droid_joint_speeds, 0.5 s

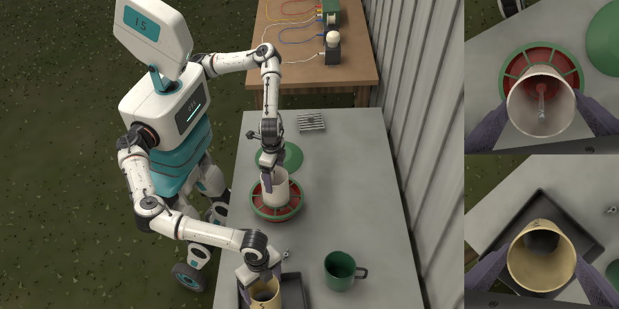R joints 97 47 -108 58 -79 82 -141, 570 -426 906, 0 0 -100, 49 87 0, 104. L joints 108 4 -112 83 111 -73 72, 456 -21 928, 0 0 -100, 0 100 0, 104. Torso joints 356. Base. Camera 854 -876 2049, -39 59 -71, 90 42 -14

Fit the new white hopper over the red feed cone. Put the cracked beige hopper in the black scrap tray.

[0.00, 0.00, 0.00, 0.00, 0.00, 0.00, 0.00, 0.00, 0.00, 0.00, 0.00, 0.01, 0.00, 0.01, 0.00, 0.00, 0.000, 0.000, 0.000, 0.000]
